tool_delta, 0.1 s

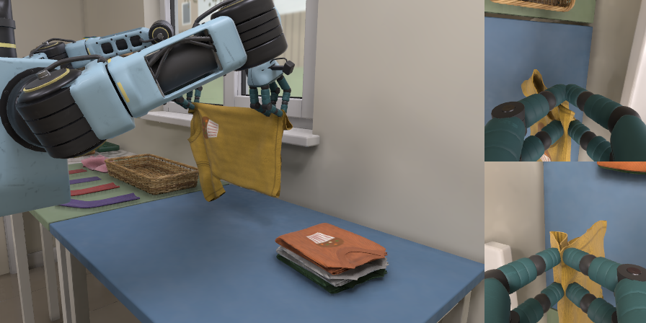R 81 75 956, 31 90 30, -65 43 -63, 0, tips 18 -10 128, 19 5 127, -19 8 128, -19 -8 129. L -161 75 1206, 31 91 29, 65 -42 63, 0, tips 19 5 131, 19 -4 132, -19 -8 130, -19 9 130. Base. Camera 392, 0 21 98, 100 -1 0

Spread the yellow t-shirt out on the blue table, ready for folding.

R499525506499500500500t500516492i500478487m500476485r500525484 L500475507501500500500t500477486i500535475m500529481r500471481 B500500500
